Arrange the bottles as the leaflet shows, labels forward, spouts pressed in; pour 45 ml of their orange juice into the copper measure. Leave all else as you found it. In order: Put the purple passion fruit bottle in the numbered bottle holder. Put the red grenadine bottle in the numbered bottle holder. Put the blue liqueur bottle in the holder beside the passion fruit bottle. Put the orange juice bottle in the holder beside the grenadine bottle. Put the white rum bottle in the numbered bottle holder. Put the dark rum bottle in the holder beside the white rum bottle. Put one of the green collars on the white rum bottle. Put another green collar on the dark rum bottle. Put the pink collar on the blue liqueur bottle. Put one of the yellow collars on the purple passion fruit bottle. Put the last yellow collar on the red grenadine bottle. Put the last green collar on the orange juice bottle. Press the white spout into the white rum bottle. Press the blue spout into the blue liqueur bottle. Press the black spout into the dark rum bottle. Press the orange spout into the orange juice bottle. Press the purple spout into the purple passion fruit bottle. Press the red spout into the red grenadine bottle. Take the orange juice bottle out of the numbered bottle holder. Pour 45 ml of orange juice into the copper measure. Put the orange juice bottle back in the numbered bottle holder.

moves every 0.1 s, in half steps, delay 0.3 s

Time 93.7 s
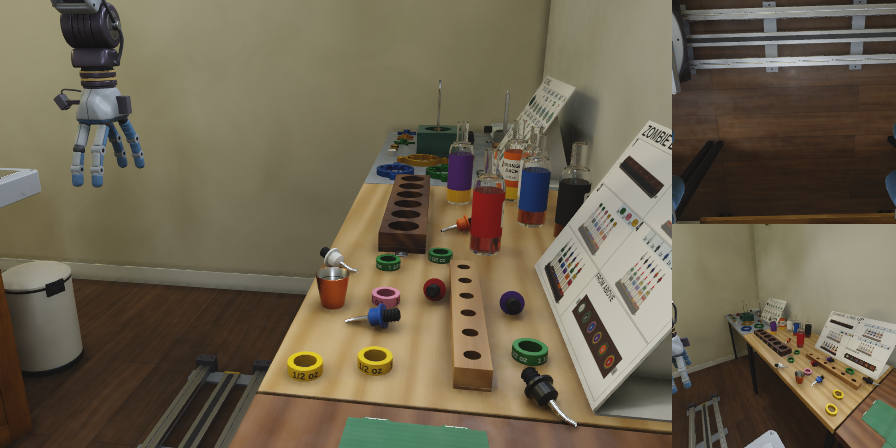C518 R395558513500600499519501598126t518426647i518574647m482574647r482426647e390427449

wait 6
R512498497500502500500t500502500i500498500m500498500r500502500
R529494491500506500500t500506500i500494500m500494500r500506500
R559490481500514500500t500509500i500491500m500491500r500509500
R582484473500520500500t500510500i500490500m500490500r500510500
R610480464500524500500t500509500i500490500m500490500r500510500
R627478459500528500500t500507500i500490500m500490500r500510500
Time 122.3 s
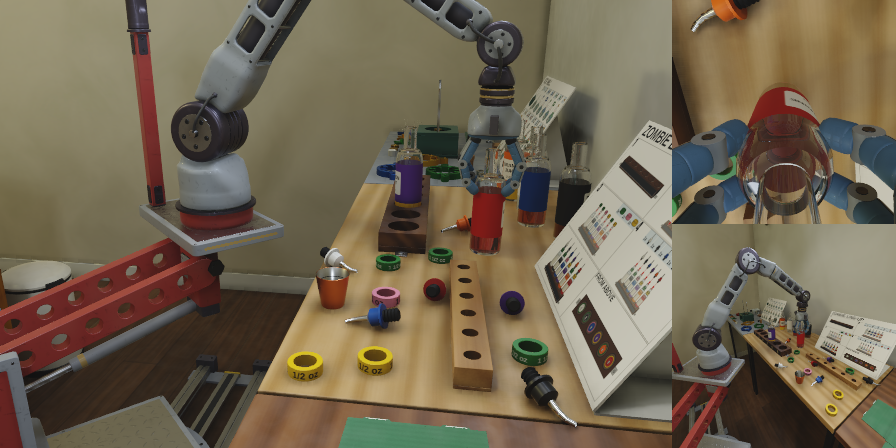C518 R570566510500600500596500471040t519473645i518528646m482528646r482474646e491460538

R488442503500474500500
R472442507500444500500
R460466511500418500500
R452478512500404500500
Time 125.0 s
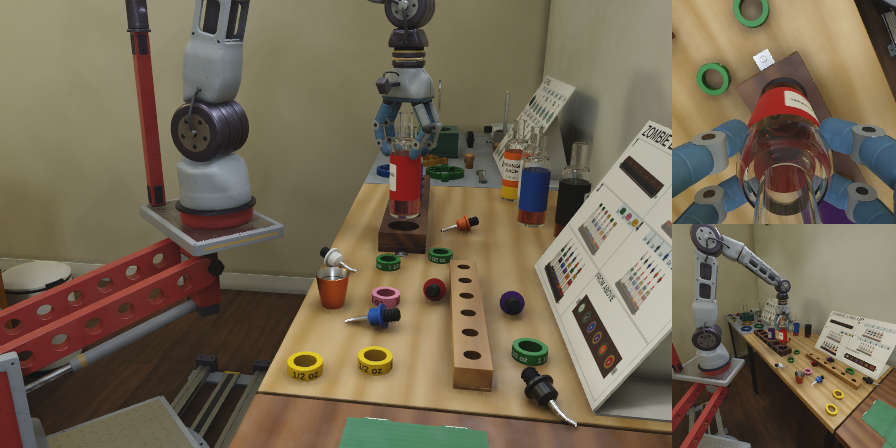C518 R531551519500600501422499562040t519473645i518528646m482528646r482474646e455443550

hold
R499512502
R499526502
R499542502
R500546500
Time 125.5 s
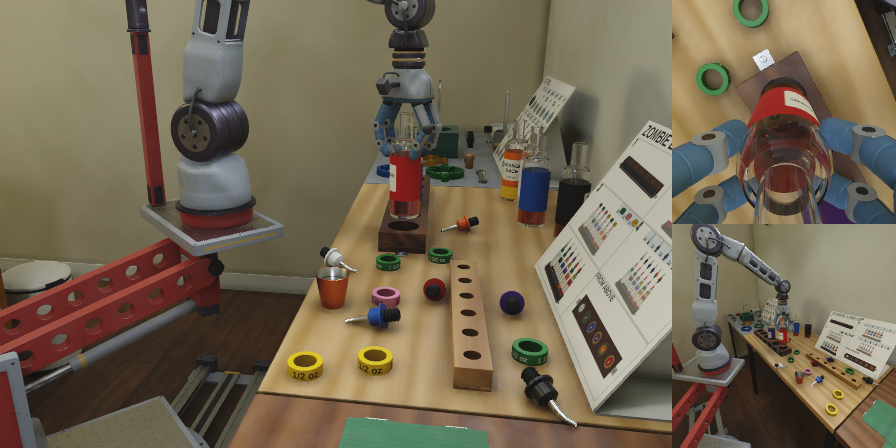C518 R531551519500600501422499562040t519473645i518528646m482528646r482474646e455443550

R500542500
R500530500
R498516499i501452473m501453474r501545476
Ri501452473m501453474r501545476
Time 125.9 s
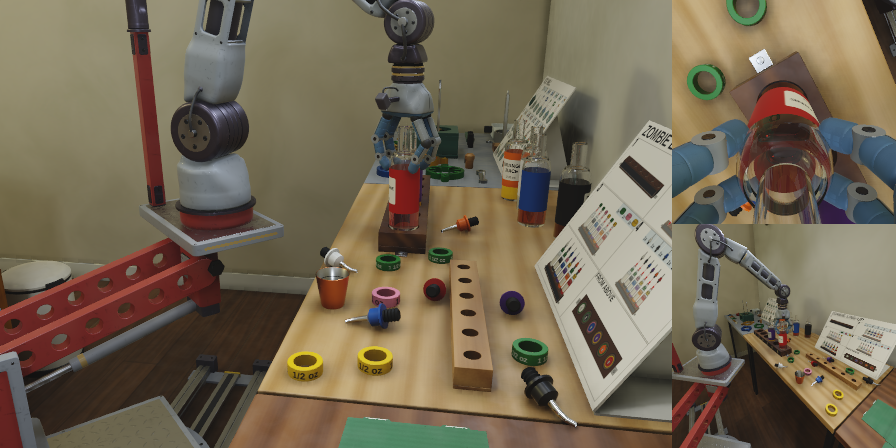C518 R531560520499600501422499562040t519473645i518528646m482528646r482474646e460444548

Ri501452473m501453474r501545476
Ri501452473m501453474r501545476
Ri501452473m501453474r501545476
R502498501t499518494i501473490m501473490r501525491
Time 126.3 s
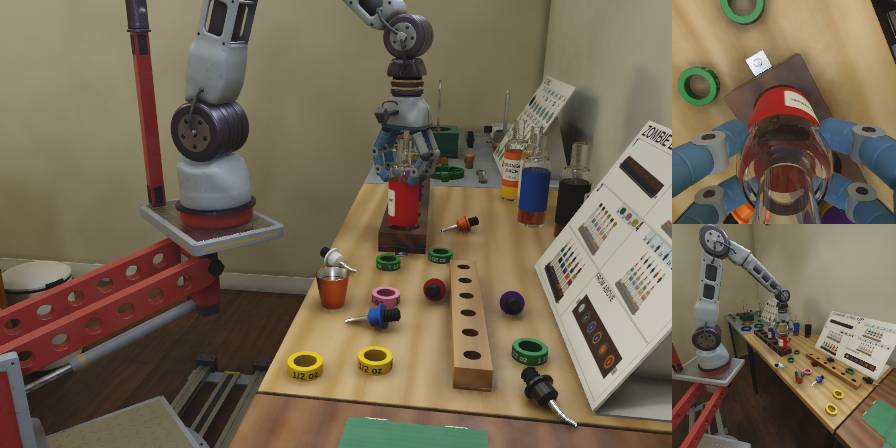C518 R531563519500600501422499562040t519473645i518528646m482528646r482474646e461445548

Rt500500499i500499500m500499500r500501500
R500500500t500499500i500500501m500500501r500500501
Ri500501500m500501500r500501500
Rt500501500r500501500
Rt500500499i500500499m500500499r500500499
Rt500497499i500503499m500503499r500497499
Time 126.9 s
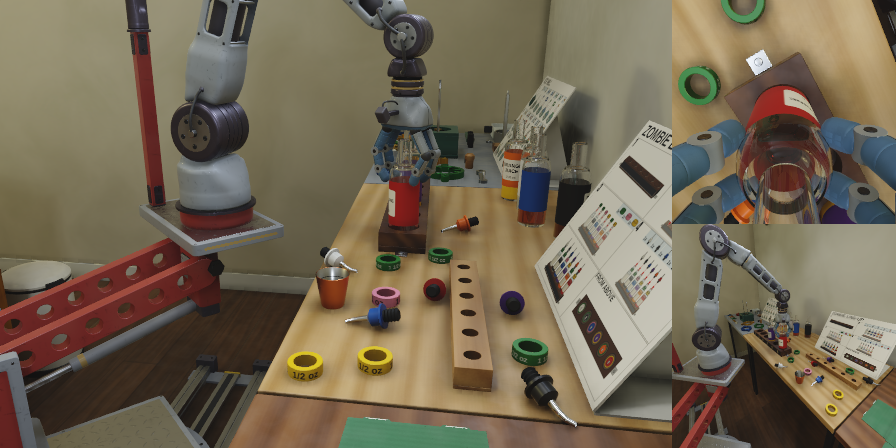C518 R531563519500600501422499562045t519470646i518530647m482530647r482471647e461445548

Rt500497500i500503500
Rt500497500m500502500
Rt500500501i500501500
hold
Rt500502500
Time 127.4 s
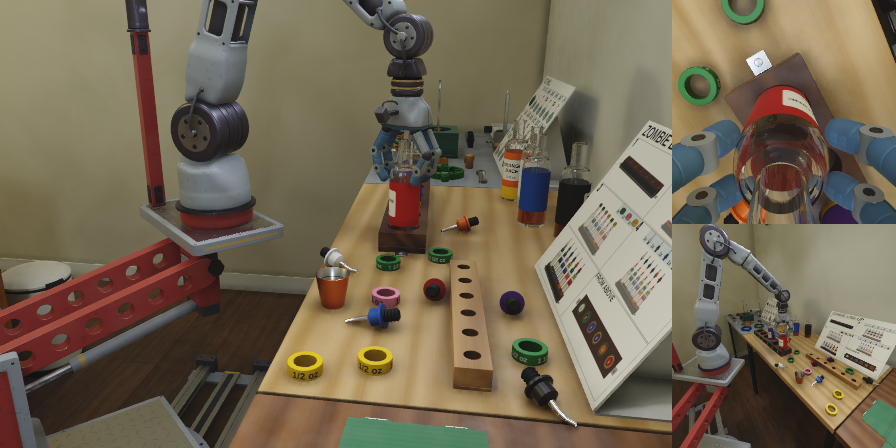C518 R531563519500600501422499562051t519467646i518533646m482533646r482467646e461445548

hold
Rr500501500
hold
R500496500t500499500i500501500m500501500r500499500
R500484500t500495501i500504501m500504501r500495501
R500468500t499494501
R500436500m500504500
R503412502t500499500i500502500m500502500r500498500
R519406509500504500500
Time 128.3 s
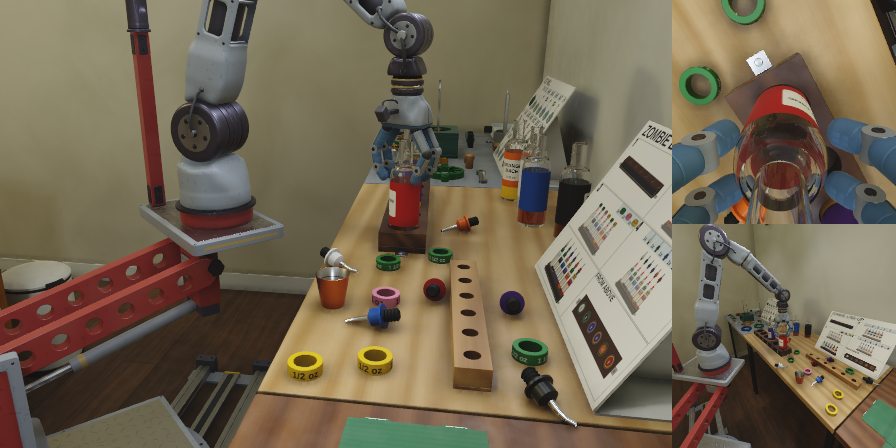C518 R531561519500600501422499562055t519465646i518535646m482535646r482465646e459444549

R539422518500508500500
R571452532500516500500
R597480546500522500500
R615498552502526501500
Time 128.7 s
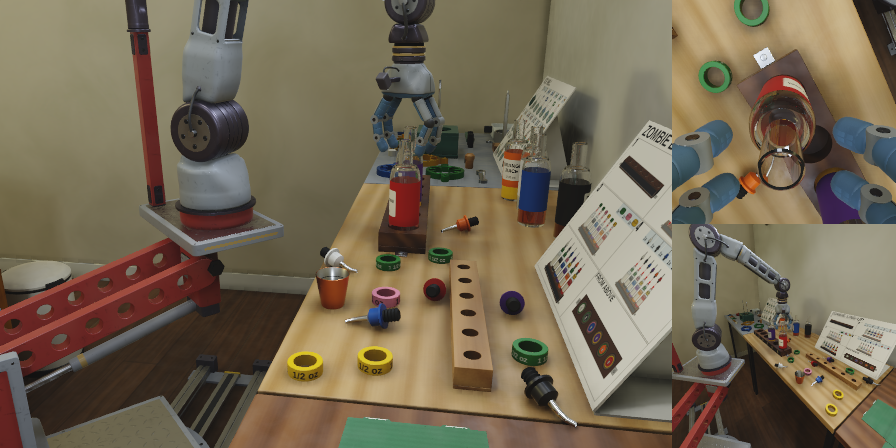C518 R533545520500600500423500564060t519462647i518538647m482538647r482463647e454443551

R618498549500524500500
R620498546501524498500
R620496546501524498500
R620498546501526498500
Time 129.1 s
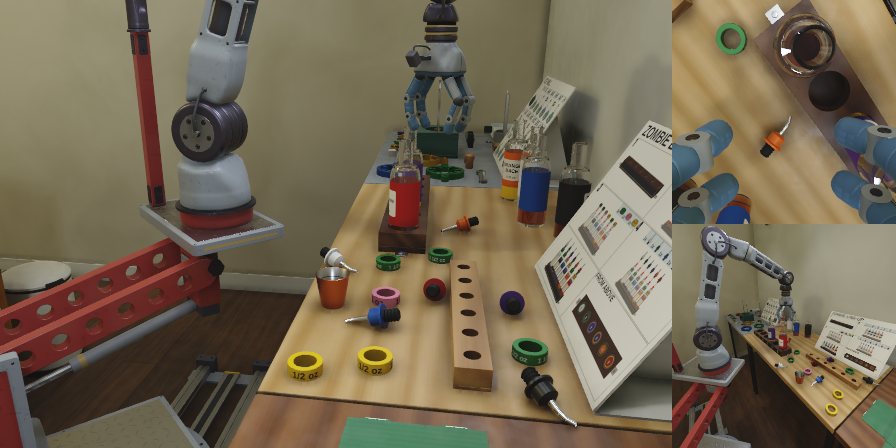C518 R553540529499600500433499575060t519462647i518538647m482538647r482462647e469447551

R619498544501526498500
R605498539501526498500
R586500531501522498500
R549500518498514499500
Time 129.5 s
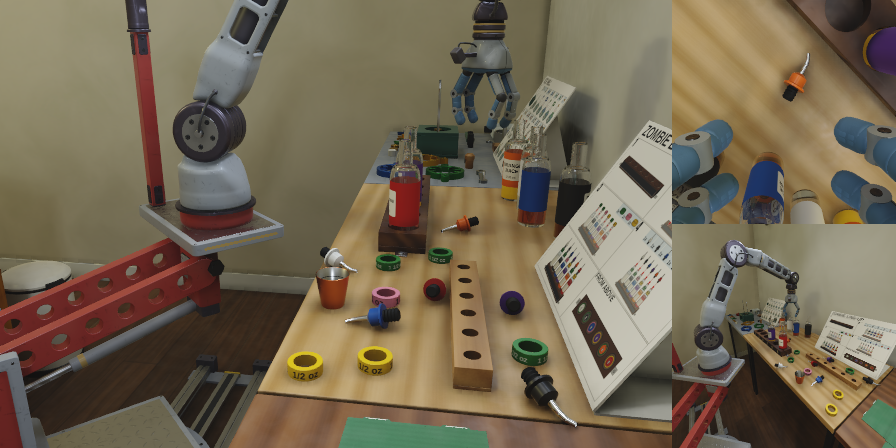C518 R577539539500600500447500585060t519462647i518538647m482538647r482462647e489456552

R518500506
hold
R501500498501500498500
R500500500
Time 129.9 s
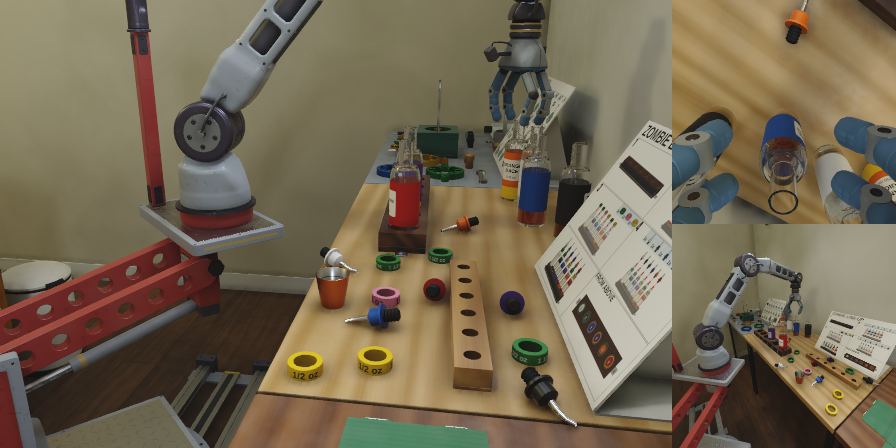C518 R591539544499600499459500591060t519462647i518538647m482538647r482462647e499463553

hold
R505506504
R515516506
R532534514
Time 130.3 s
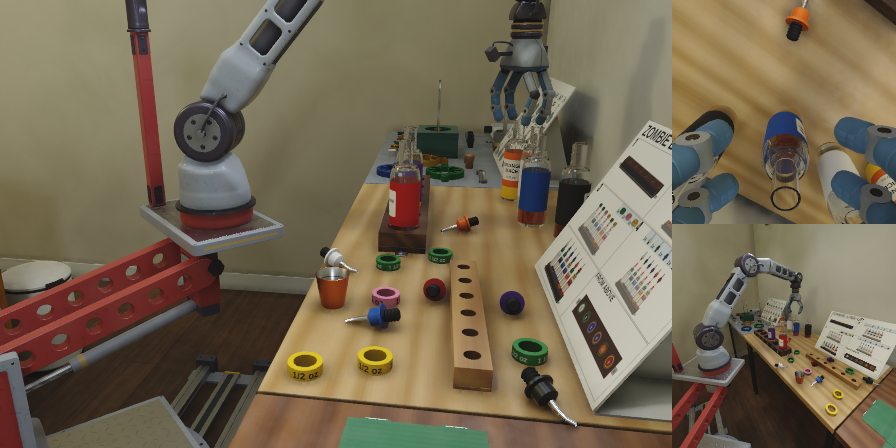C518 R592539544500600500459500591060t519462647i518538647m482538647r482462647e498463553

R551552522500502500500
R557568527
R551576525
R535574516
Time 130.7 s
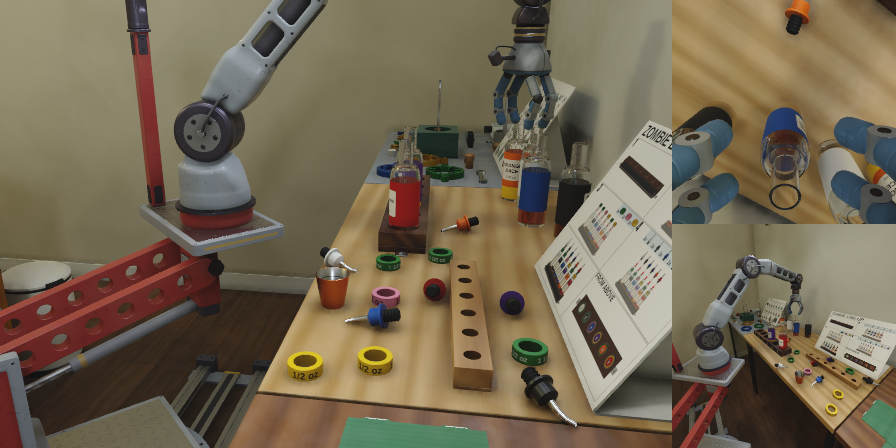C518 R596543546500600500459500591060t519462647i518538647m482538647r482462647e504468554

R519572509
R506558502
R502542501
R500524500
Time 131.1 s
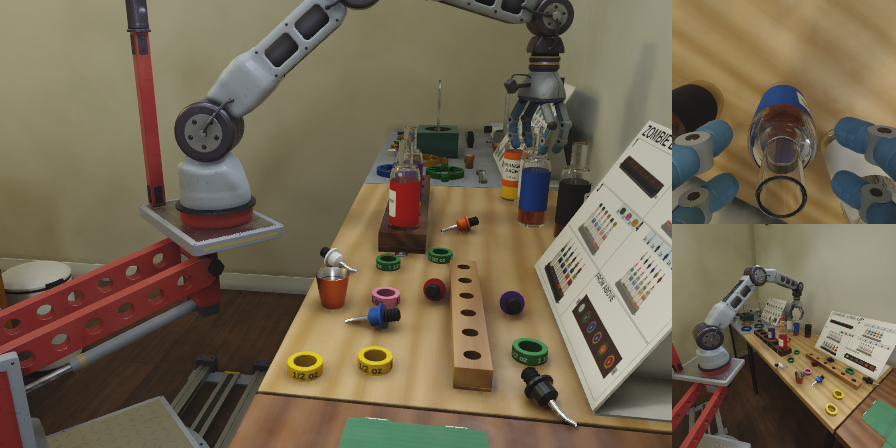C518 R605558550500600500460500592060t519462647i518538647m482538647r482462647e513477555

R500512500
hold
hold
Rt500503500i500496500m500497500r500503500
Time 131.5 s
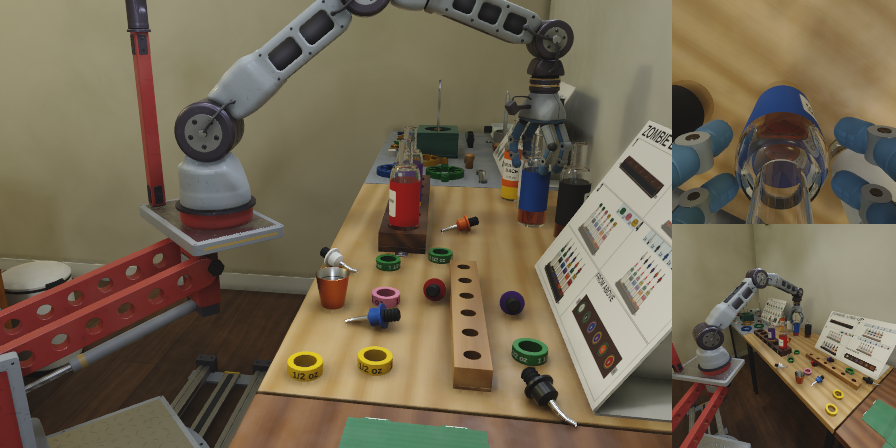C518 R605566551500600500460500592060t519462647i518538647m482538647r482462647e514478555

Rt500507500i500493500m500493500r500507500
Rt500510500i500490500m500490500r500510500
Rt500504500i500497500m500497500r500503500
Rt500509498i500486497m500486497r500514497
Rt500522492i500468488m500468488r500532488
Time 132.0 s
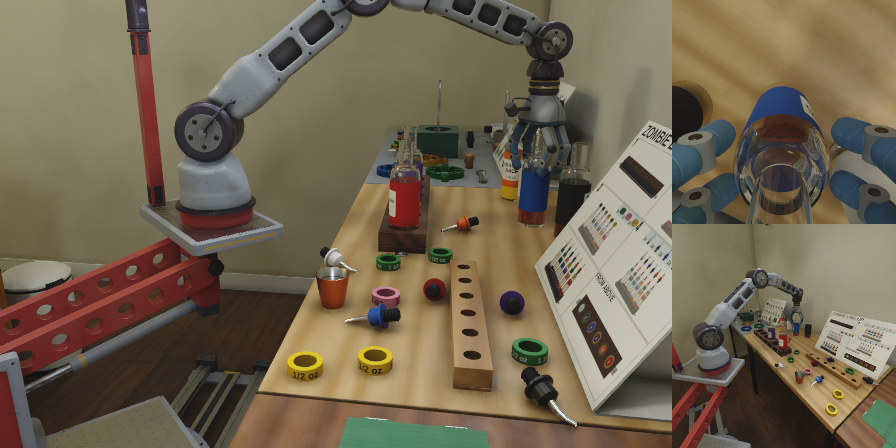C518 R605566550500600500460500592051t519467647i518534647m482534647r482467647e514478555

Rt500534485i500453476m500454476r500547476
Rt499534484i500453474m500454475r500548474
hold
hold
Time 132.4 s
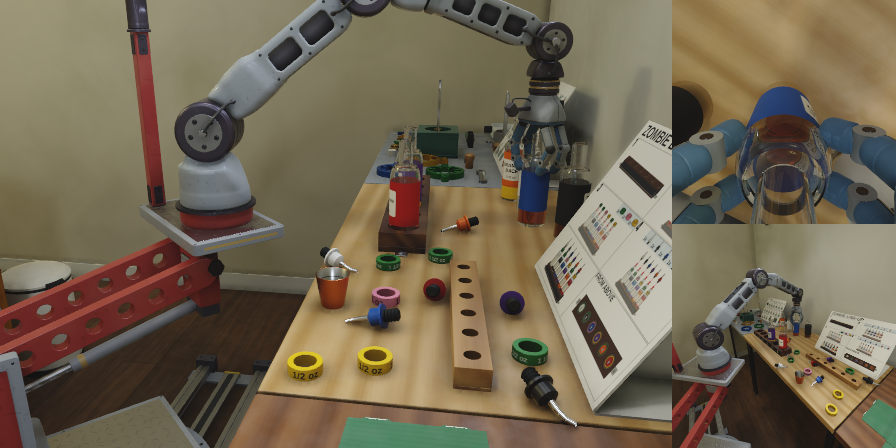C518 R605566550500600500460500592039t519472646i518528646m482527646r482472646e514478555

hold
Rm500454475
R500496500
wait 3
R489468505500496500500
R472442512500488500500
R440438525500474500500
R413462538500462500500
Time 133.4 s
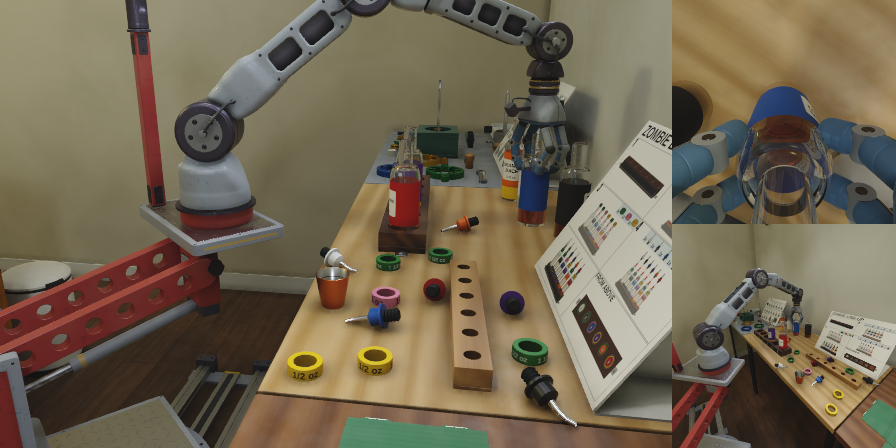C518 R605566551500600500460500592039t519473645i518528646m482527646r482473646e514477555

R393476545500454500500
R391480547502452501500
R391480547502450501500
R393480545500452500500
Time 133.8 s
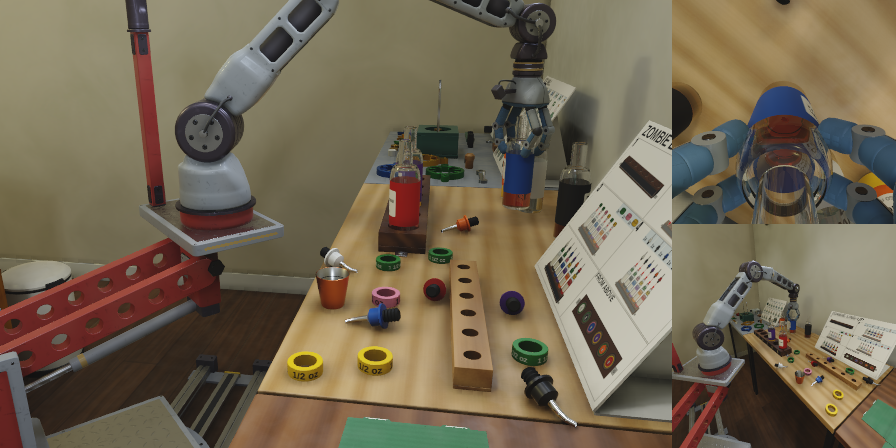C518 R592556556501600500442500582039t519473645i518528646m482527646r482473646e499463558

R390480546500452500500
R391480544499452502500
R391480547500452503500
R395482545502452501500
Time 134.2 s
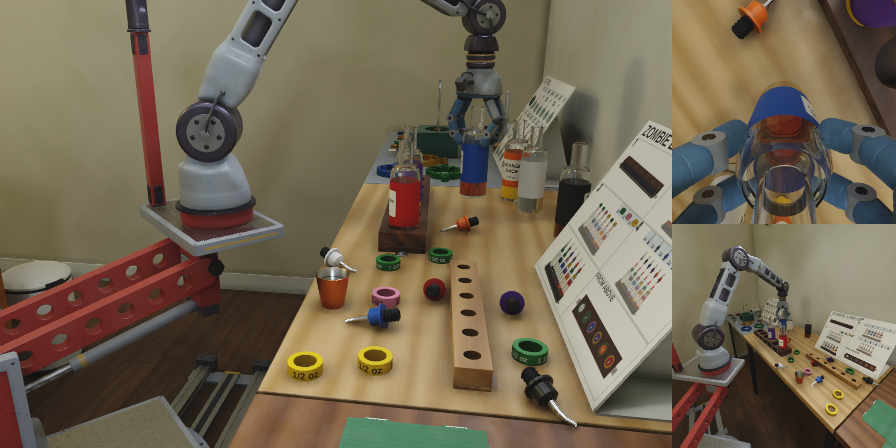C518 R570553565501600501418501558039t519473645i518528646m482527646r482473646e480451562

R411498537502460501500
R433510528500470500500
R465514517499484502500
hold
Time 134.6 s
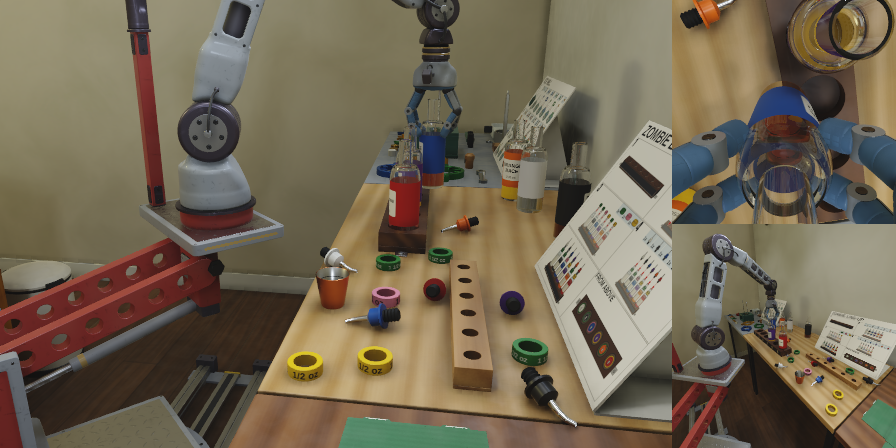C518 R548550574501600501404500527039t519473645i518528646m482527646r482473646e463444563

hold
hold
hold
hold
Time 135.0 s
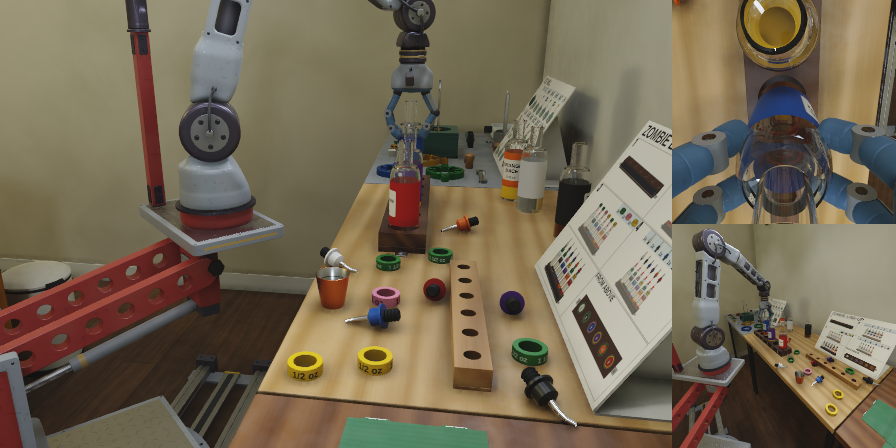C518 R542552577500600501402500517039t519473645i518528646m482527646r482473646e460444564

hold
R500500500
hold
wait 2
R500510497
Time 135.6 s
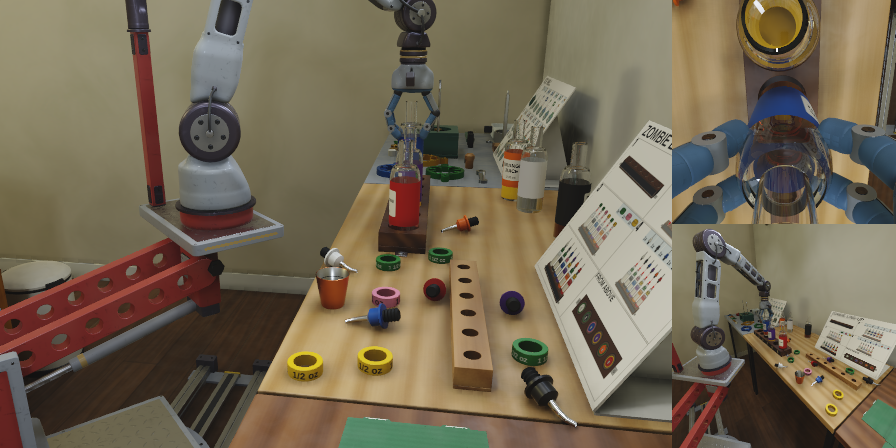C518 R542552577500600501402500518039t519473645i518528646m482527646r482473646e460444564

R501526496
R501540496
R501544498
R500538500
R500530500
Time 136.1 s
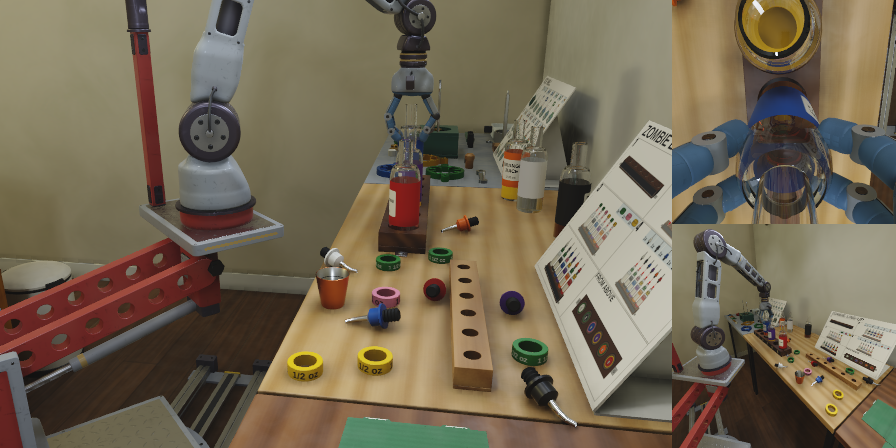C518 R542556577500600501402500518039t519473645i518528646m482527646r482473646e463445564

R500514500501500498500
hold
hold
hold
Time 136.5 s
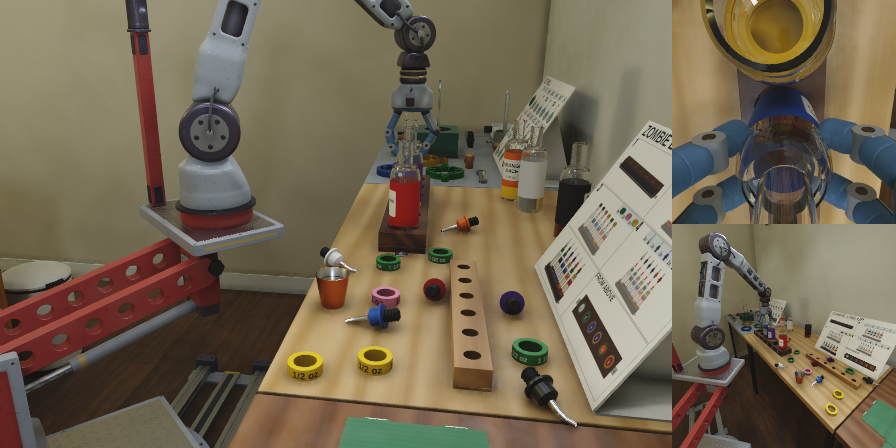C518 R542563576500600501402500518039t519473645i518528646m482527646r482473646e466446564

R500502500t500517495i500473491m500474491r500526491
Rt500500499i500499500m500499500r500501500
Rt500499500i500500501m500500501r500500501
Ri500501500m500501500r500501500
Rt500501500r500501500
Rt499500500i500500499m500501500r500500499
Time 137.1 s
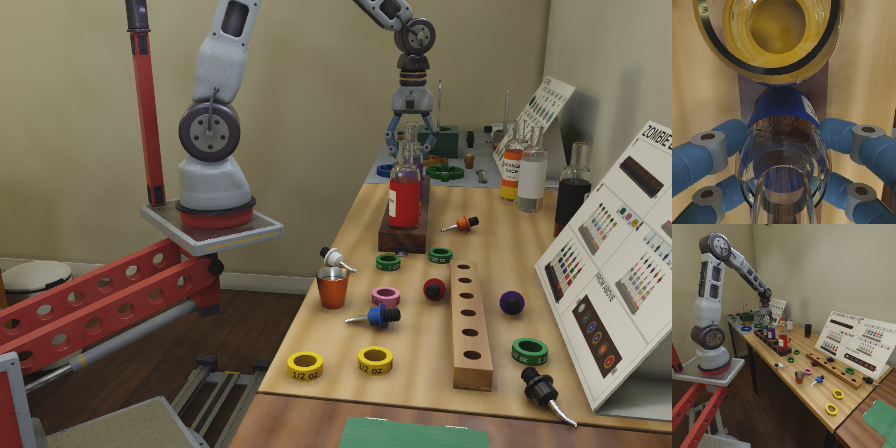C518 R542563577500600501402500518042t519471645i518529646m482528646r482470646e466446564

Rt500497500i500503500m500503500r500498500
Rt500497500m500503500r500498500
Ri500503500r500498500
Rt500500499i500501500
Rt500501500i500501500m500501500
Rt500500501m500501500r500499500
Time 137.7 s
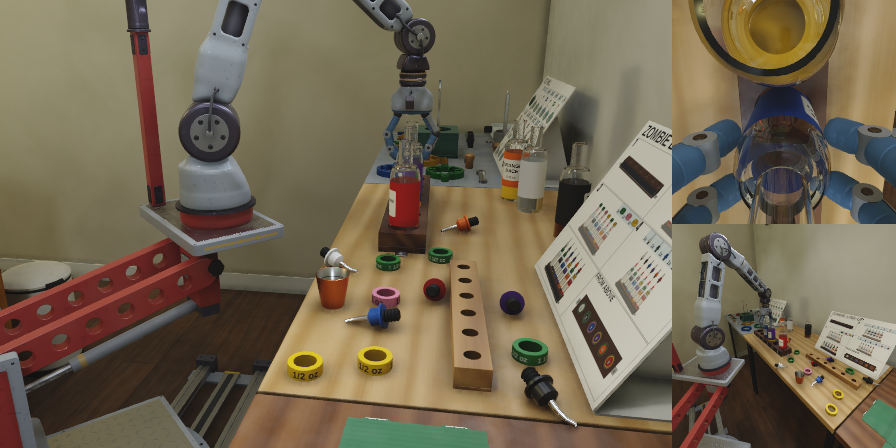C518 R542564576500600501402500518049t519468645i518533646m482533646r482467646e466446564

Rt499499501i500501500m500501500r500499500
Rt499498501m500501500
Rr500499500
R500498500t500498500i500502500m500502500r500498500
R500484500t500496500i500504500m500505500r500496500
R500466500
R500434500
R503408502500502500500
R513398512500516500500
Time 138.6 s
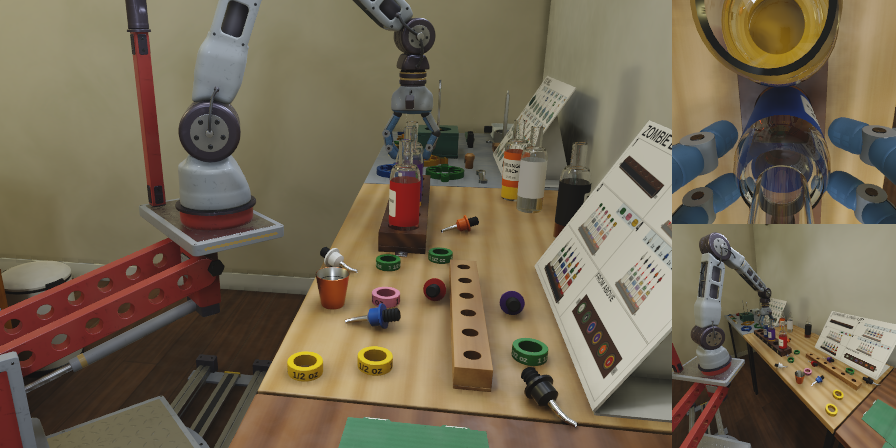C518 R542562576500600501402500518056t518464646i518536646m482536646r482464646e464445564

R528408526500534503500
R549430545500560503500
R566454558500580503500
R580478561499592502500
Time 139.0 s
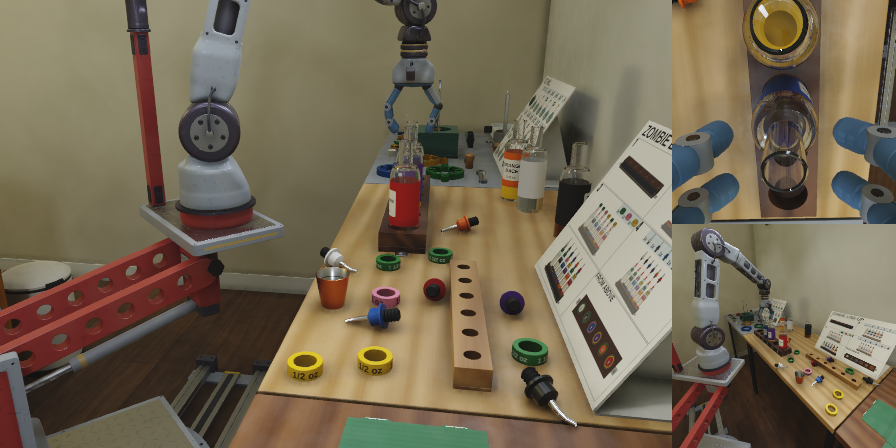C518 R544544578501600501403500525059t518462646i518537646m482538646r482463646e458443564

R584492554500594500500
R589504545500596500500
R591512539502596501500
R596518538502596501500
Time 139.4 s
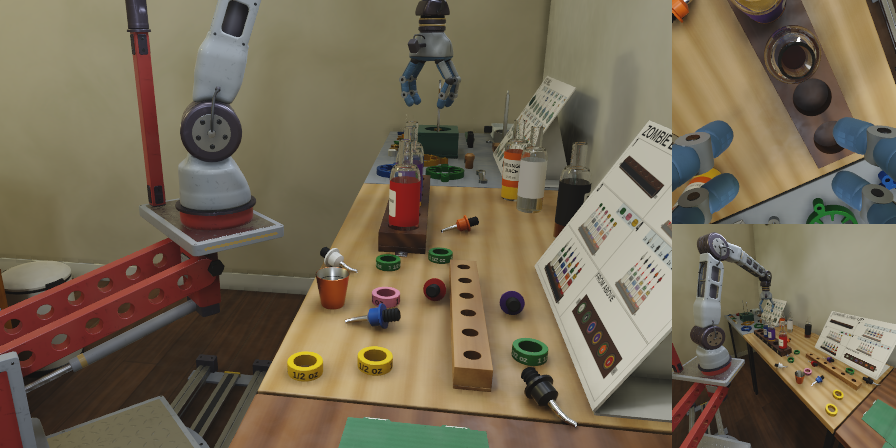C518 R557535589500600500431500572059t518462646i518537646m482538646r482463646e471448568

R597516541501594498500
R602512547501594498500
R603508553501592498500
R592506550500580500500
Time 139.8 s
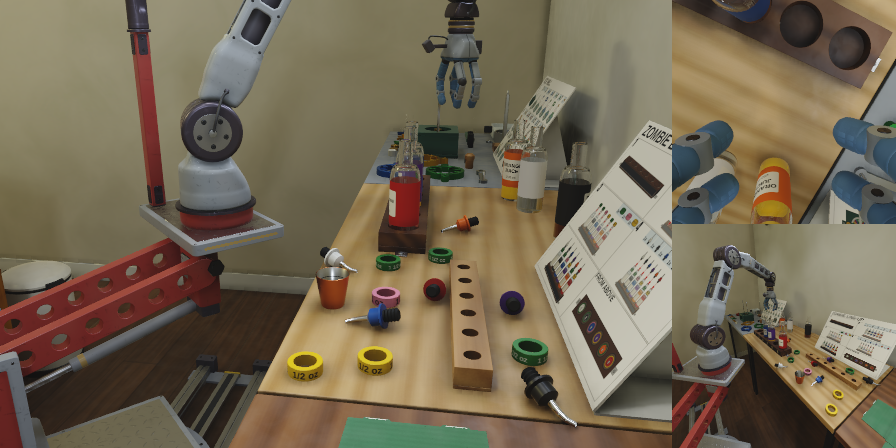C518 R576537597499600500490500600059t518462646i518537646m482538646r482463646e489457574

R573504543500562500500
R541500525501536498500
R517500510501514498500
hold
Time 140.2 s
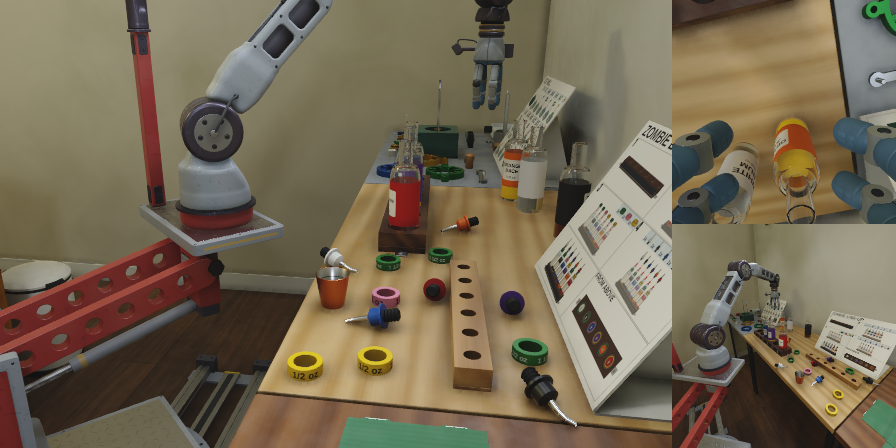C518 R595539607499600500548500588059t518462646i518537646m482538646r482463646e506473581

R500502500
hold
R505506496
R514516491
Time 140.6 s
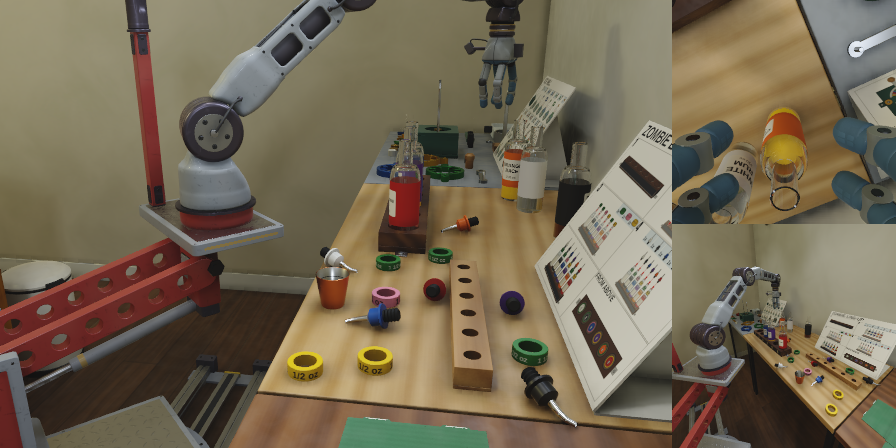C518 R599539609500600500557500582059t518462646i518537646m482538646r482463646e508475582

R529534481
R545552469
R552568463
R548576465
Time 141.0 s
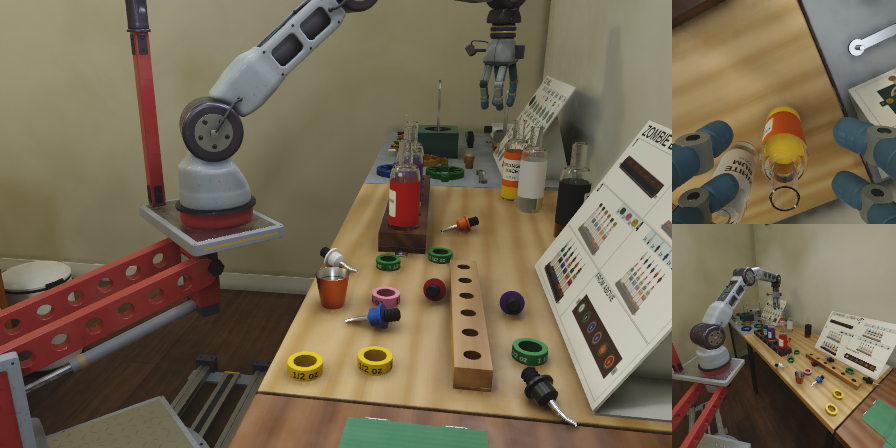C518 R600541608500600500557500582059t518462646i518537646m482538646r482463646e510477582

R531574478
R518572486
R506558495
R503544500
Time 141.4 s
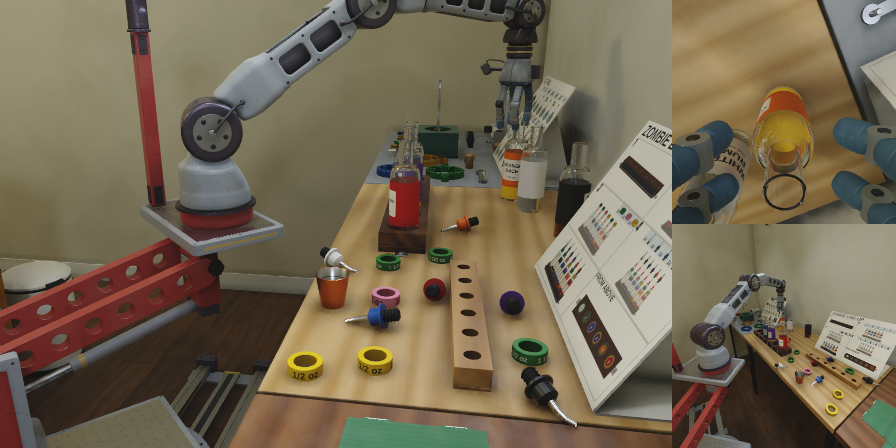C518 R610554602500600500557500583059t518462646i518537646m482538646r482463646e519487580

R500526500
R499512502
hold
hold
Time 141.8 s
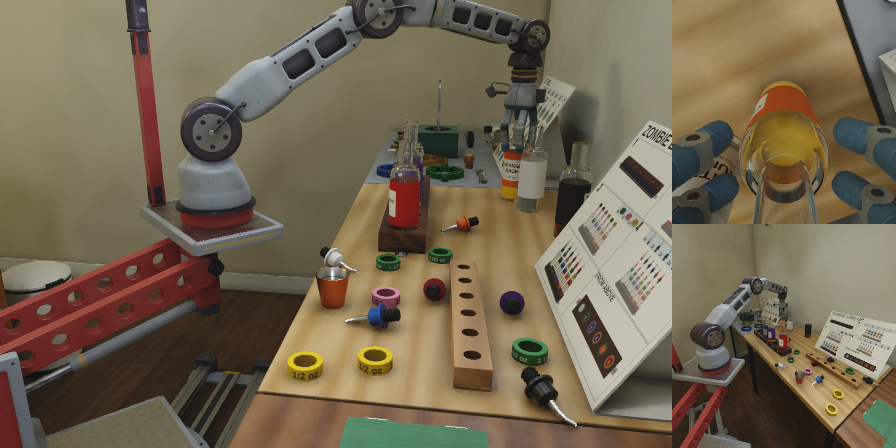C518 R611565601500600500557500582059t518462646i518537646m482538646r482463646e520489579

Rt500503500i500497500m500497500r500503500
Rt500507500i500493500m500493500r500507500
Rt500510500i500490500m500490500r500510500
Rt500507500i500494500r500506500
Rt500509498i500487497m500486497r500514497
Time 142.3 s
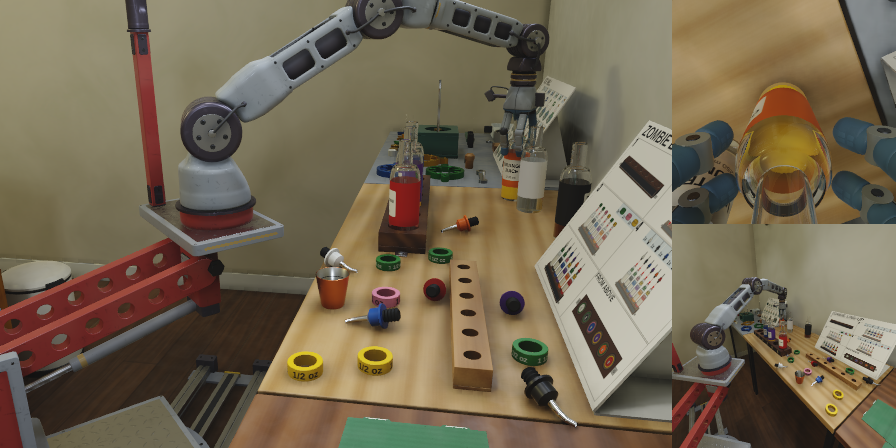C518 R611566601500600500557500582056t518464646i518536646m482537646r482464646e520489580

Rt500522492i500469488m500469489r500532488
Rt500534485i500453476m500454477r500547476
Rt500535483i500452474m500453474r500548473
Rt500534484m500454475
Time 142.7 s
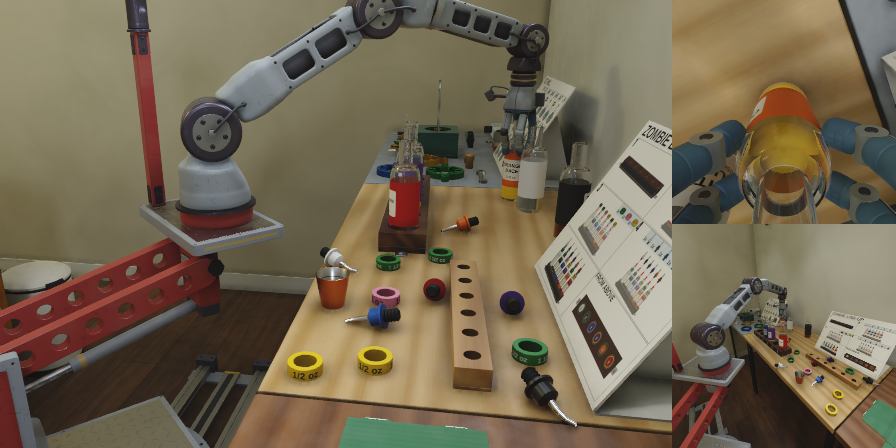C518 R611566601500600500557500582042t518471646i518529646m482529646r482471646e520489580

hold
Rr500547474
hold
hold
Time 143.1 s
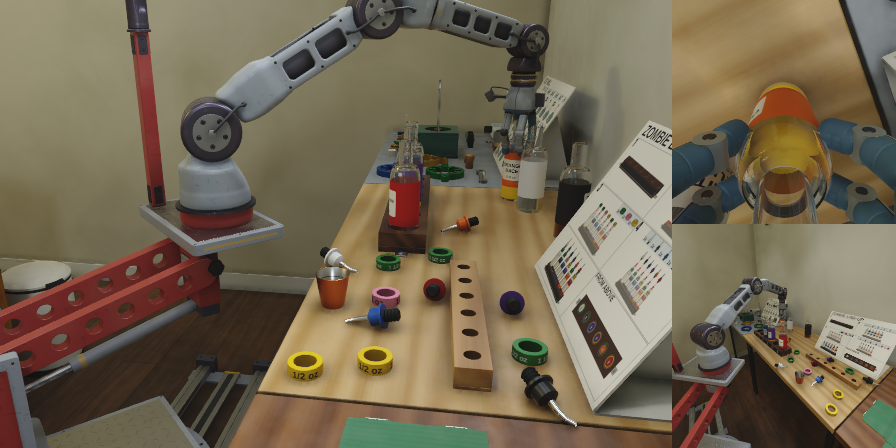C518 R611566601500600500557500582039t519473645i518528645m482527645r482472645e520489580

hold
hold
R500496500
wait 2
R488466489500504500500
